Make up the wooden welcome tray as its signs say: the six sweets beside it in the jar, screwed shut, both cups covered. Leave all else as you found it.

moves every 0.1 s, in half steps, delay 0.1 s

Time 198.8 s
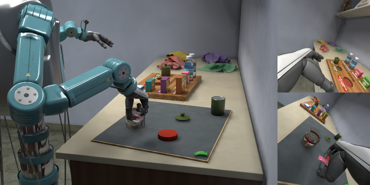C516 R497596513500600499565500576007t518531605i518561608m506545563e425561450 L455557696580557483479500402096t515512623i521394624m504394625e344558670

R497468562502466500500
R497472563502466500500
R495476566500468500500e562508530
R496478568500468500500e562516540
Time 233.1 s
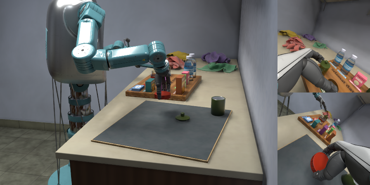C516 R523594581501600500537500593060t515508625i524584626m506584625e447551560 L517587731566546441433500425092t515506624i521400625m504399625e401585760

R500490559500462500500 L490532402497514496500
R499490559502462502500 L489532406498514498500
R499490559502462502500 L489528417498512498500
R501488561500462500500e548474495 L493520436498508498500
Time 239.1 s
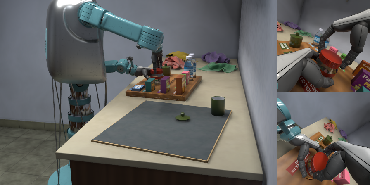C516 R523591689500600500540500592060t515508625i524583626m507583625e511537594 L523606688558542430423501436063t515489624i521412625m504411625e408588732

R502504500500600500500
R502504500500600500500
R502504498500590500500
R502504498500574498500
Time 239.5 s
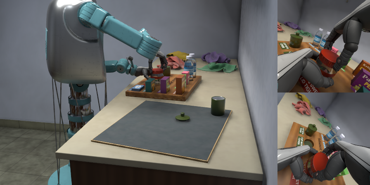C516 R523591689499600500590500544060t515508625i524583626m507583625e510548604 L523606688558543430423500436063t515489624i521412625m504411625e408588732

R502504498500548498500e498518547
R502504500498522500500
R502502500498508500500
hold
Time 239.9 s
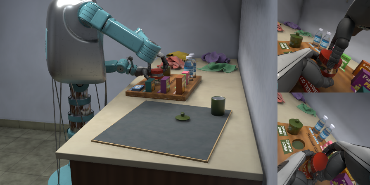C516 R523591689500600500600500509060t515508625i524583626m507583625e510553614 L523606688558542430423500436063t515489624i521412625m504411625e408588732

L500500500
R502504498500500500500t504539492i498481497m499481495
Rt502518499i499491500m499491499
Rt500499500i500501500m501500500
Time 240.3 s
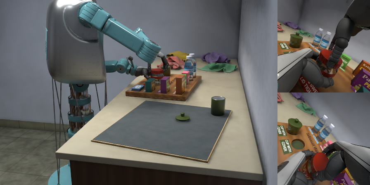C516 R523591689500600500600500509061t515507625i524583626m506583625e510553614 L523606688558542430423500436063t515489624i521412625m504411625e408588732

Rm501501500
Rt500499500i500502500m500502500
Ri500502500m500502500
Rt500498500i500504500m500504500
R500500500t500493500i500509500m500509500
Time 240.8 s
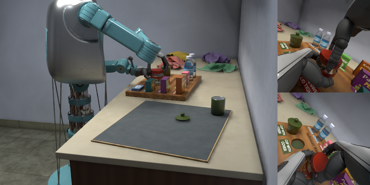C516 R523592688500600500600500508067t515504624i525586626m507586625e510553614 L523606688558542430423501436063t515490624i521412625m504411625e408588731

Rt500493500i499508500
Rt500497500
hold
R500500502500480500500t500502500
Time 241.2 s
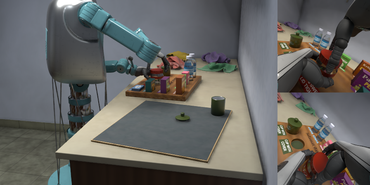C516 R523592688500600500600500508081t515498624i524594626m507594625e510553614 L523606688558542430423501436063t515490624i521412625m504411625e408588731

R500500502500450500500
R500500500500422500500
R500500500500404500500e502452418
R500500500500394500500
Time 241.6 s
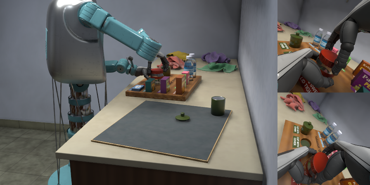C516 R523592689500600499588500547080t515499624i524594626m507594625e510549606 L523606688558542430423500436063t515490624i521412625m504411625e408588731

R500500500500392502500
R500498500502398502500e508442466
R500498502502406502500
R502498502502412500500
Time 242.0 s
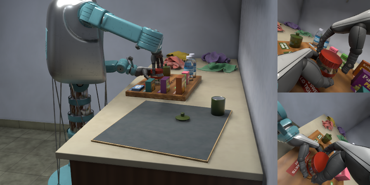C516 R523592689500600499532501595080t515499624i524594626m507594625e511538594 L523606688558543430423501436063t515490624i521412625m504411625e408588731

R500500500502414502500
R498500500500414500500
R498498502500406500500
R498498502500396500500
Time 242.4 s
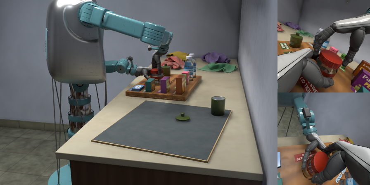C516 R523592689501600499470501595080t515499624i524594626m507594625e514532598 L523606688558542430423500436063t515490624i521412625m504411625e408588731

R498500500500392502500e524504585
R498500500500392500500
R498498500500390500500
R498498500500390500500e509486604
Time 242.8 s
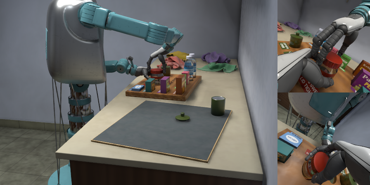C516 R523592689500600500412500547080t515499624i524594626m507594625e518534614 L523606688558543430423500436063t515490624i521412625m504411625e408588731

R500500500500402498500
R500500498500418498500e501480573
R500502498498448498500
R502500500498478498500
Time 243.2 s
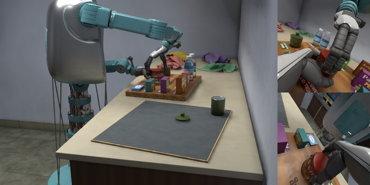C516 R522592689499600501402500483080t515499624i524594626m507594625e519531633 L523606688558542430423501436063t515490624i521412625m504411625e408588731

hold
R500500498500500500500m500499500
Rt500504500i500497500m500495500
hold
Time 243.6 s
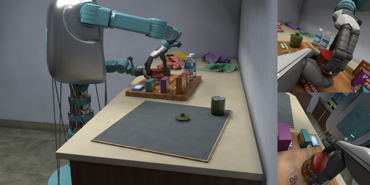C516 R523592688500600500403500478079t515500624i524594626m507594625e519530635 L523606688558542430423501436063t515490624i521412625m504411625e408588731

Rt500504500i500497500m500495500
Rt500504500i500497500m500495500
Rt500504500i500497500m500495500
Rt500504500i500497500m500495500
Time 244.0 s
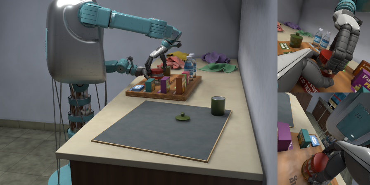C516 R523592688500600500402500478069t515505624i523590626m507587625e519530635 L523606688558542430423501436063t515490624i521412625m504411625e408588731

Rt500499500i500497500m499500500
Ri500496500
hold
Ri500496500
Rt500503500i500500499m501499500
Rt501519500i500492500m500491499
Rt502534496i499485499m500484497
Rt503541492i499480498m500480496
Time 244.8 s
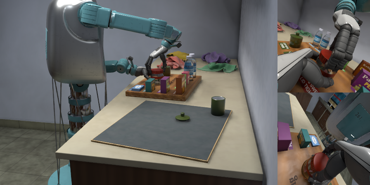C516 R523592688500600500402500478063t515507625i524585625m506585625e519530635 L523606688558543430423500436063t515490624i521412625m504411625e408588731

R500500500500518500500
R500500502500542500500t503541491i498478497m500479495
R500500500500566500500
R500502500500584500500e501506425
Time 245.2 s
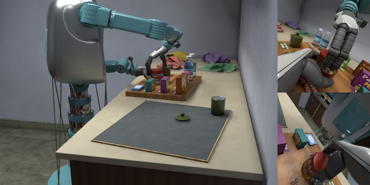C516 R523592689500600500400500498061t514509625i524584626m507584625e520531632 L523606688558542430423501436063t515490624i521412625m504411625e408588731

R500502502500592500500
R502502502502594500500
R502502500502594500500e488500411
R502502500500596500500
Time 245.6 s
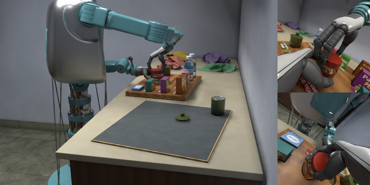C516 R523592689501600500420501560061t514509625i524584625m507584625e519532615 L523606688558542430423500436063t515489624i521412625m504411625e408588732

R502502500500596502500
R504502499500594500500
R502502500500590500500t505540490
R502504500502586500500
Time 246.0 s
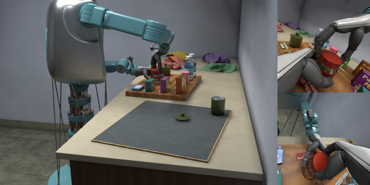C516 R523592689500600499476501597061t514509625i524584625m507584625e516530600 L523606688558542430423500436063t515489624i521412625m504411625e409588732

R502504500502584500500
R500502500500586500500
R502502500498588500500
R502502500500592500500
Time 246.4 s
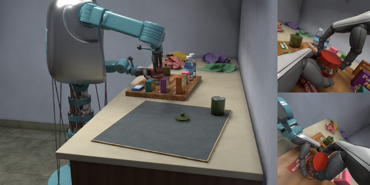C516 R523592689500600500537500593061t515509624i524584625m506584625e513532594 L523606688558542430423500436063t515490624i521412625m504411625e408588732

R504502499500592500500
R504502499500580500500
R502502500500564500500
R502502500500550498500
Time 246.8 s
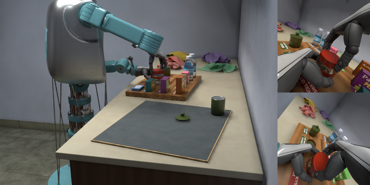C516 R523592689499600500583500556061t514508624i525584625m507584625e512541600 L523605688558542430423500436063t515489624i521412625m504411625e409588732

R502502500500542498500
R502502500498544500500t509541491
R502502498498546500500e504516542
R502502498498542500500t512541491 L498500502500498500500
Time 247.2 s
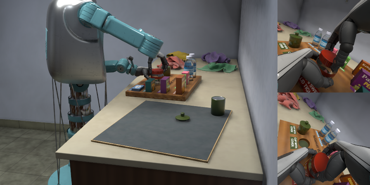C516 R523592689500600501596500528060t510508624i525583625m508584625e512546608 L523605688557542430422500437063t514489624i521412625m504411625e409588732

R502502498500534500500
R502502498500522500500t514542491i496480497m498479495
L498502502
Rt516542491 Lt506460490m500519497
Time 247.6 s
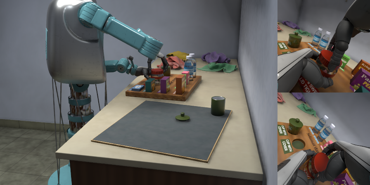C516 R523592689500600501600500510060t509508624i526582625m508584625e512549613 L523605687556542429422500438063t513489624i521412625m504410626e409588733

hold
R502502498498506500500t517542490
R502502498498516500500
R502502500500524502500 Lt507460490
